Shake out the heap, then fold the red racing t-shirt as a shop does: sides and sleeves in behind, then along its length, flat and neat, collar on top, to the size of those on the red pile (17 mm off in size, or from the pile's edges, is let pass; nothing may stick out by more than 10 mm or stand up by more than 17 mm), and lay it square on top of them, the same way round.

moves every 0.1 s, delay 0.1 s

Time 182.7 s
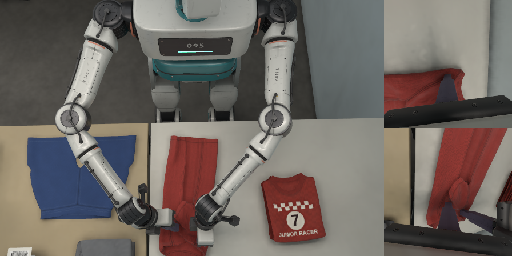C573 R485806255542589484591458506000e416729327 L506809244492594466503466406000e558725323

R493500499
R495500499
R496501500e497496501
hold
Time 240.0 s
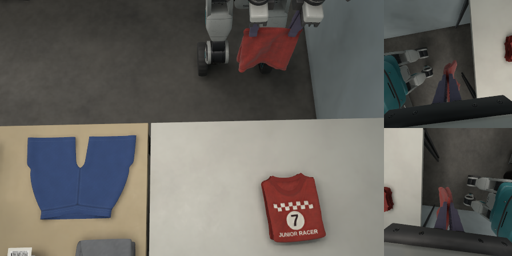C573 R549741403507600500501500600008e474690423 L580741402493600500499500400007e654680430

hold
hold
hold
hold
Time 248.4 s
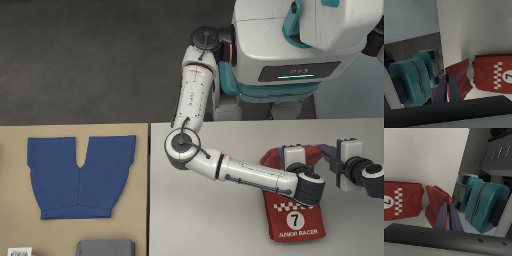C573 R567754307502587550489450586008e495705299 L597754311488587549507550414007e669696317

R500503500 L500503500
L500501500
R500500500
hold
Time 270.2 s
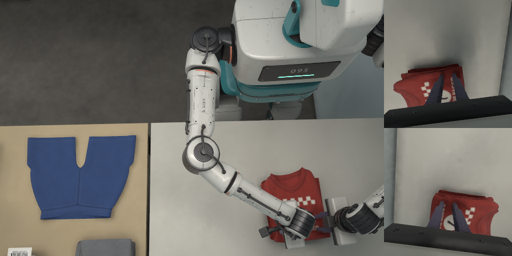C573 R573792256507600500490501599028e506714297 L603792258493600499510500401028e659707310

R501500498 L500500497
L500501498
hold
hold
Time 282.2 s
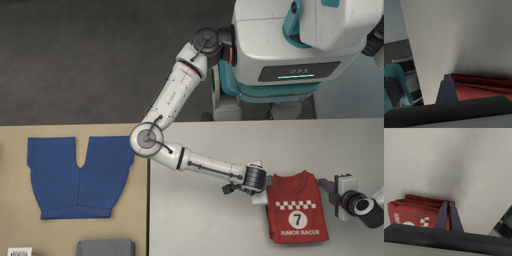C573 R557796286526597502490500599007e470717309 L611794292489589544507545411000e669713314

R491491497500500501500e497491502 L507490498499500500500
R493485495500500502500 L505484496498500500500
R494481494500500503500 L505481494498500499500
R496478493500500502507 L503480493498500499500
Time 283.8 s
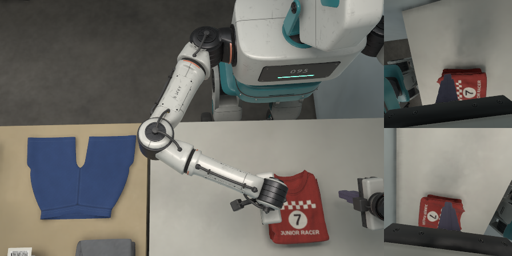C573 R555766272511599501490500599000e480701304 L615766278490596525509526404000e671698317

R501494494500500501500 L500494495e498492501
R501497497 L500497497
hold
hold
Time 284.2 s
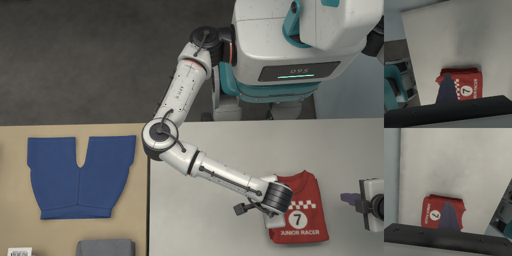C573 R555765270510599502490500599000e482700304 L615765276491597523509524403000e670696317

hold
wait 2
R503501500
R507503499500500500510
R511505499499500501507
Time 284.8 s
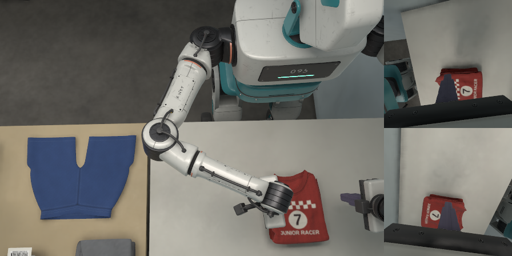C573 R556765270511599501490500599000e483700303 L615765276491597523509524403000e670696317

R513507499499500501509
R515509498
R517510498
R517511498500500501500
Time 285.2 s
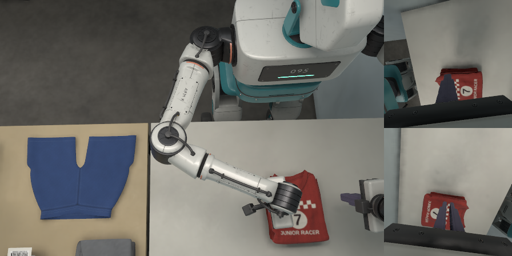C573 R562769269510600501490500599007e489702301 L615765276491597523509524403000e670696317

R517512498500500501508
R516513499500500501500
R515513500500500501504
R514513500
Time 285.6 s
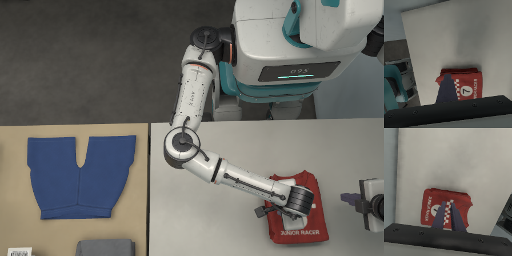C573 R570774269508600501490500599020e497704299 L615765276491597523509524403000e670696317

R514514499
R514515499e513503498
R514515500e514503498
R513516501
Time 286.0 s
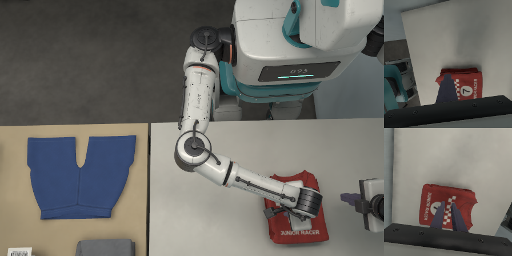C573 R576781268507600501490500599020e503707298 L615765276491597523509524403000e670697317

R510517501
R506516500
R502515499
R500512500
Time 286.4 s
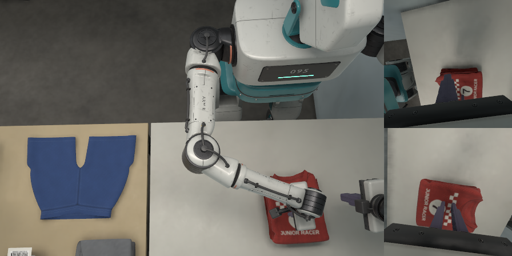C573 R580788268507600501490500599020e506711297 L615765276491597523509524403000e670696317

R499508500
R498504500
R497501500
R497500499500500501500
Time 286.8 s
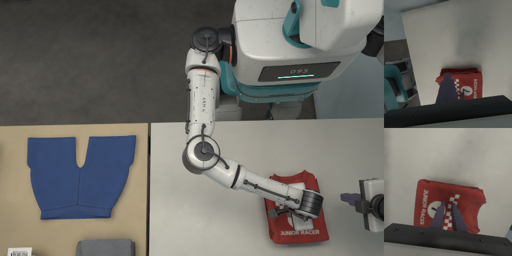C573 R579791269508600501490500599020e505712297 L615765276491597523509524403000e670697317

R498500499
R499500500
R499500500
hold
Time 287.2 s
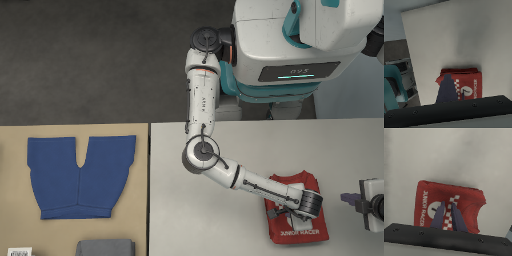C573 R578791268507600501490500599020e505712297 L615765276491597523509524403000e670697317

hold
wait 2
R500497500
R500494500
R500490501
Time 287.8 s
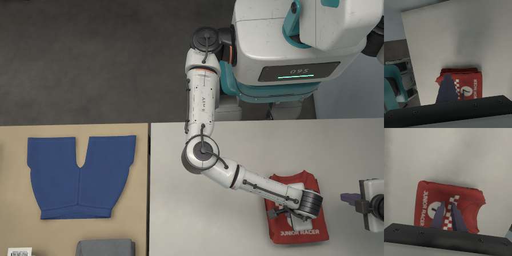C573 R578789268507600501490500599020e505711297 L615765276491597523509524403000e670697317

R499489501
R498490503
R497492506
R495494509
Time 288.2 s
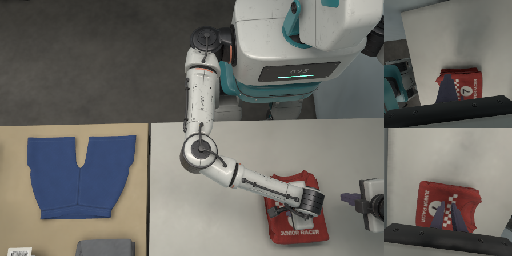C573 R577785270507600501490500599020e504709297 L615765276491597524509524403000e670697317

R493496513
R492497515
R493498516e489494502
R493500517
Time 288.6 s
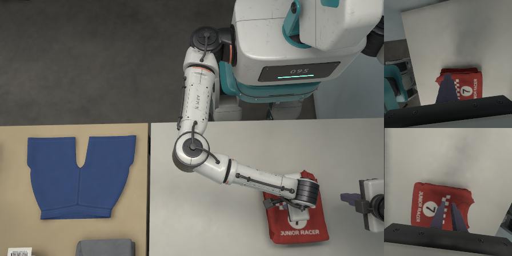C573 R574784276507600500490500599020e498707298 L615765276491597524509524403000e670696317

R493502517
R493504516
R494505515
R495507511
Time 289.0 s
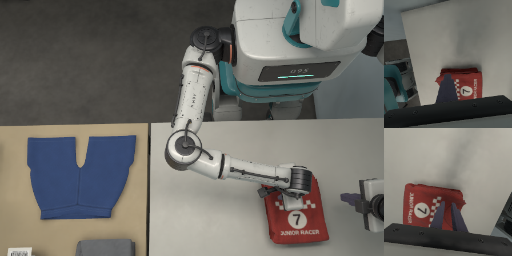C573 R571785283507600500490500599020e494707299 L615765276491597524509524403000e670696317

R496508507
R497510503
R499511501
R499510501
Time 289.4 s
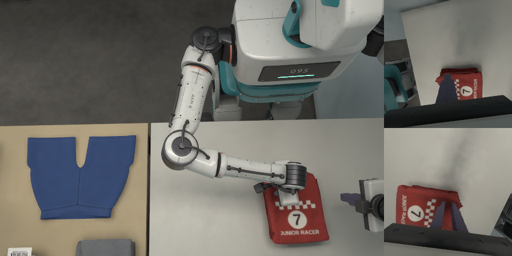C573 R570789285507600501490500599020e493709299 L615765276491597523509524403000e670696317

R500508500
R500504500
R500501500
hold
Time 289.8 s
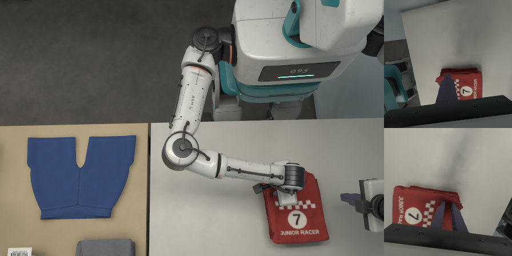C573 R570791285507600501490500599020e493710299 L615765276491597523509524403000e670696317

hold
R500501500
hold
R499501500
R499501500
R498501500
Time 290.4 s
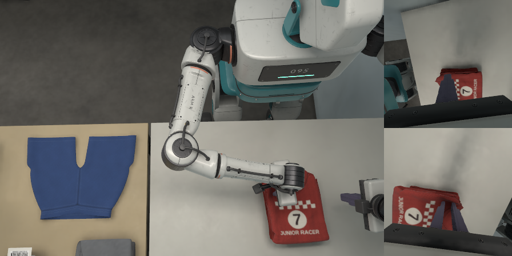C573 R570792285507600501490500599020e493711299 L615765276491597523509524403000e670696317

R497501500
R497501501
R497500501
R497500501
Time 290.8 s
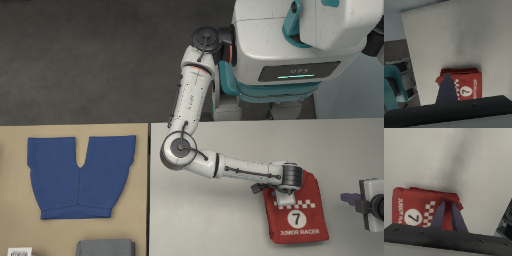C573 R569792286507600501490500599020e491711299 L615765276491597523509524403000e670696317

hold
R499500500
hold
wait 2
R500496500 L500499500500500500510
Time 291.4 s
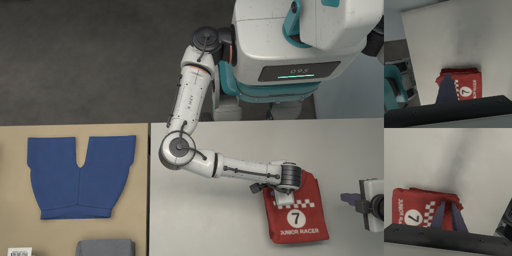C573 R568792286507600501490500599020e491711299 L615765276491597523509524403000e670696317

R500491500e498491501 L499499500499500500515
R500486500 L499498499
R499482500500500499515 L499497498500500500518
R496480498500500497500 L499497498
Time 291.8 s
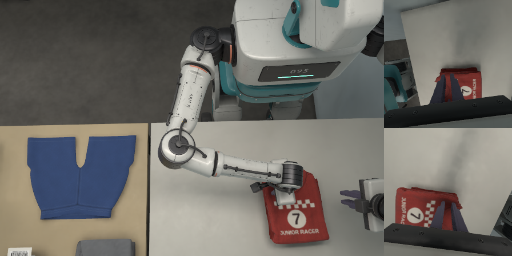C573 R568786286508600501490500599020e490707300 L615764276491597523509524403028e669696317

R492479496500500496529 L499497498499500500514
R488479494501500495500 L499496498
R484481491501500495536 L499496498500500500513
R481482489501500495500 L498497498500500500500
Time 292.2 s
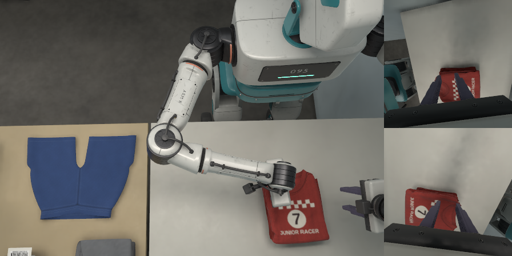C573 R563777283515599501490500599064e481705303 L614762275491597522509523403055e669696317

R480483489501500495512 L498498497499500500513
R481485488500500495500 L499497497
R482486488500500494511 L499496498500500500514
R482487488501500493500 L499497498500500500500
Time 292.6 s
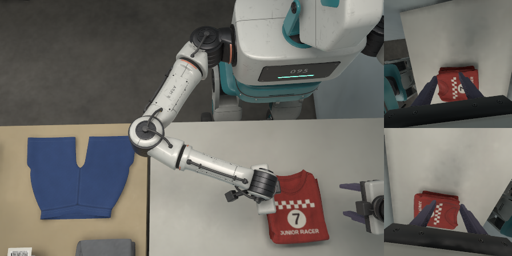C573 R554770278523597502490501599087e470705309 L614761274491597521509522403082e668695317

R482488487501500493511e480501513 L499497498499500500513
R482489486501500493500e483500512 L499497498
R482490486501500493508 L499497498499500500510
R483492487501500494500 L499497498
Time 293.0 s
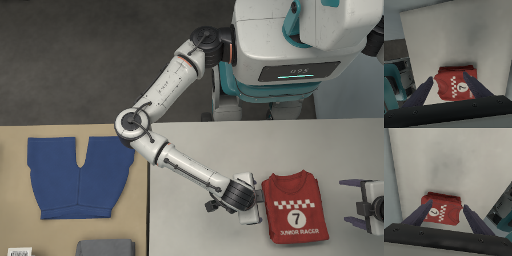C573 R546765272534594504490500599106e463706314 L613760273491598520509521403105e668694317

R486494488500500495504 L499497498500500500505
R489496491500500496500
R492497493500500497500 L500499499
hold
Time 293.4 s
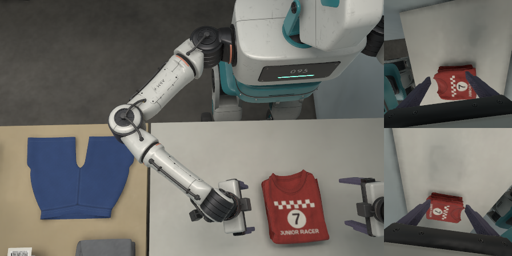C573 R541762267541591504489500599110e459708317 L613759272491598520509521403110e667694317

R499500499
hold
hold
L500503502501500500492
L500506504502500500474
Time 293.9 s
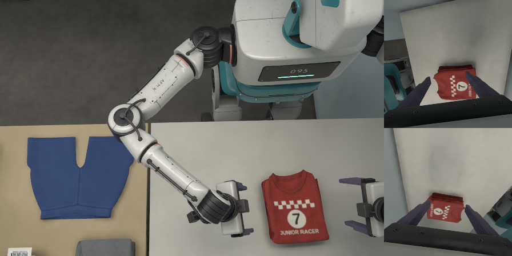C573 R540762267541591504489501599110e459708317 L613759272491597521509521403110e667694316

L500511507503500501500
L500514509505500501460
L500517511506500501477
L499519512507500501473
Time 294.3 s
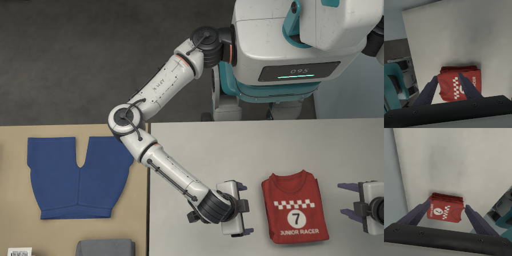C573 R540762267541591504489501599110e459708317 L613765276490596527509528404062e668698316

L499519513507500502500
L500519514507500502483e502510499
L500519514507500501500e500507499
L499518514506500501490e501510499
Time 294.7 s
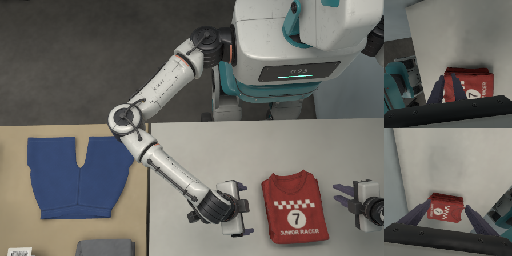C573 R540762267541591504489501599110e459708317 L613774283488592538508539408024e668703315

L498517515505500501500
L499517516505500500493
L499518516505501500500
L498519514505501501495
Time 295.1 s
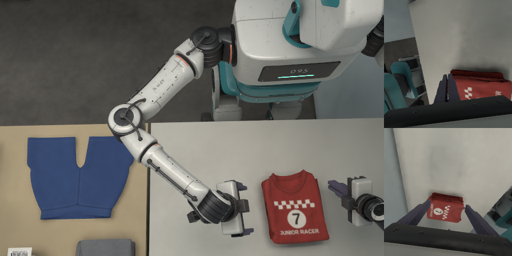C573 R540762267541591504489501599110e459708317 L612782290487588545507546412004e669708315

L498519511504500501500
L499519508
L499519505501500500500
L499517503e499506499
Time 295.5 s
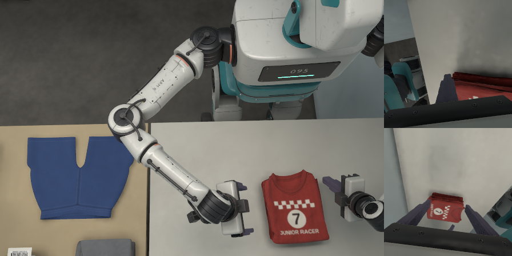C573 R540762267541591504489501599110e459708317 L611790293486586549507550414000e669714315

L499513502e498503499
L499509501
L499505501
L498502500
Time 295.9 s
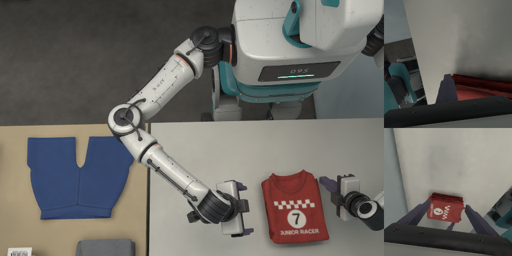C573 R540762267541591504489501599110e459708317 L611795294487586549507550414000e668715314

L497501499
L496501499
L495500499
L494500499
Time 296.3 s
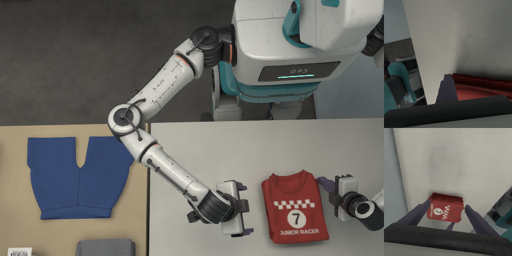C573 R540762267541591504489501599110e459708317 L609795294487586549507550414000e667715314

L494500500
L494499499
L494499499
L494499499
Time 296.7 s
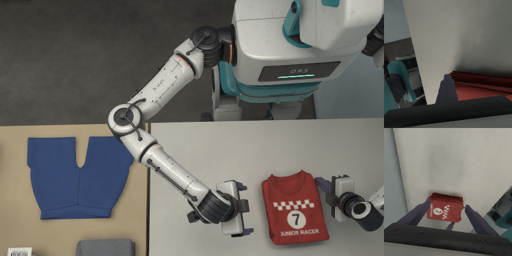C573 R540762267541591504489501599110e459708317 L606795293487586549507550414000e665716313

L496499499
L497499499
hold
hold
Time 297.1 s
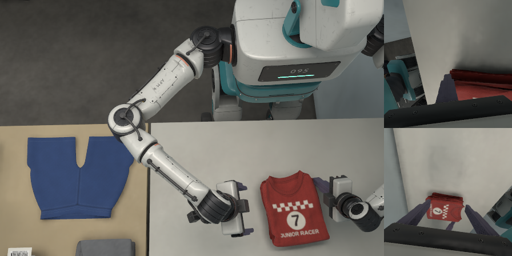C573 R540762267541591504489501599110e459708317 L605794293487586549507550414000e664716312

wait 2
L505500501
L509500501
L512500501
L513499501499500500512
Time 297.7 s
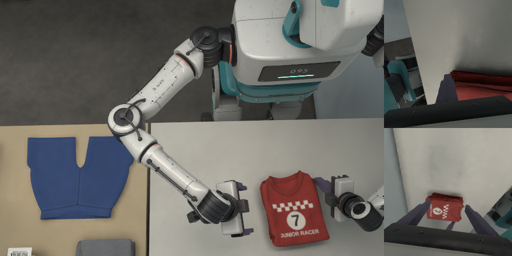C573 R540762267541591504489501599110e459708317 L608794293486586549507550414000e667716313

L510493499498500500500
L507487496498500499522e504489503
L504481493497500499500e502486501
L503476491497500500520e502484502
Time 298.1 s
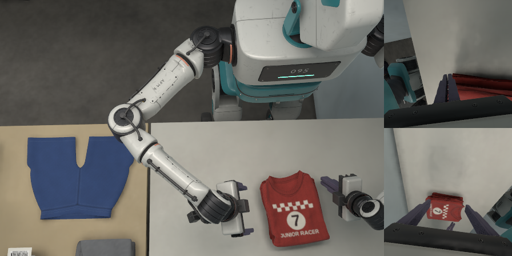C573 R540762267541591504489501599110e459708317 L612790292487588546507547412022e670711315

L503475490497500500500
L502476489496500499514
L500478489495500499500
L500480490495500499515
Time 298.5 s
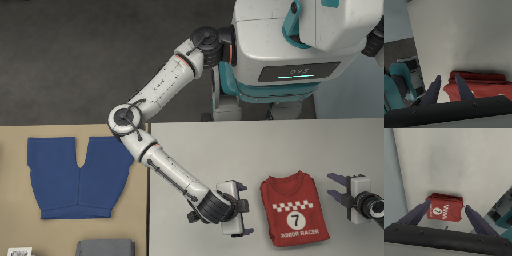C573 R540762267541591504489501599110e459708317 L613779288488591541508542409048e670705316

L500481489495500499500
L500481488495500499515
L500481487494500499500
L500482486494500499515
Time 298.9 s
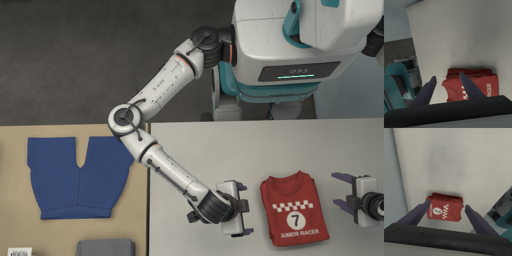C573 R540762267541591504489501599110e459708317 L613771283489594533508534406079e670701316

L500482486494500499500
L500482485494499499511e496486501
L500484486495499499500
L500487488496500499505
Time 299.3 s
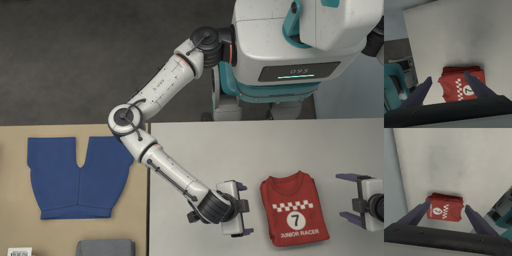C573 R540762267541591504489501599110e459708317 L613763276490597524509525404105e668695317

L500490490497500499500
L500493493498500499500
hold
L500499499499500500500
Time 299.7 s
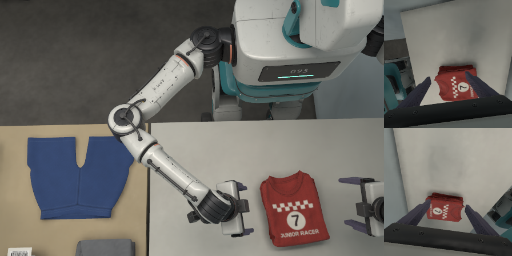C573 R540762267541591504489501599110e459708317 L613759272491598520510521403110e667694316

hold
hold
R501503502500500500493 L500503503501500501492
R502506504500500501477 L500507505503500501475
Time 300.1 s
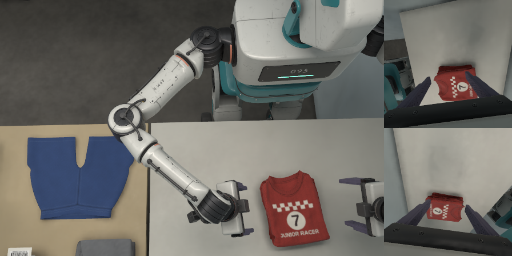C573 R540762267541591504489501599110e459708317 L613759272491598520510521403110e667694317

R503510506500500502500 L500511507504500501500
R504513508500500502460 L500514509505500501460
R504515509500500503475 L499516511506500501475
R505517510500500503475 L499518512507500501470
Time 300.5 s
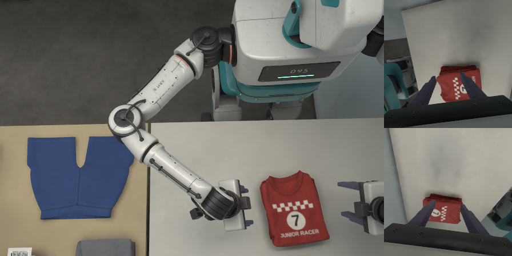C573 R542767270538592504490500599066e459710316 L613764276489596526509527404062e668698316

R506518510500500503500 L499519512507501501500
R506518510500500503487 L499519513507501501483e500508499
R506518510499500503500 L498519513506500501500
R506518510499500503490e505500496 L498519513505500501490
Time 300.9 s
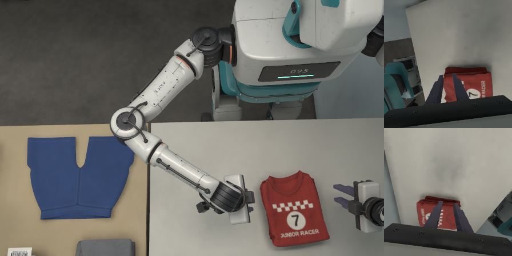C573 R544775275533594504490500599033e460712315 L612772281488592536508537408024e667703315

R507518511500500503500 L498519514504500501500
R507518510500500503491 L497518514504500501493
R507518510500500503500 L496518513504500500500
R508518509500500503496 L495519511503500500495
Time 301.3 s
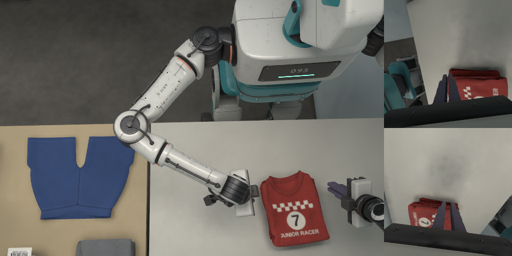C573 R547784279529596503490500599014e463713313 L611781288487590543508544410004e668708314

R508519506 L495520508502500501500
R507519504500500501500 L496520505502500501500
R505518503 L496518503
R505515501 L495516502
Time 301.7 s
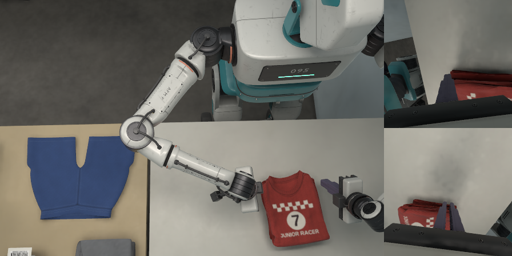C573 R551792282526597503490500599010e466716311 L609789291487588546507547412000e667713314

R505511501 L496513501
R503508500 L498509500
L499504500
hold
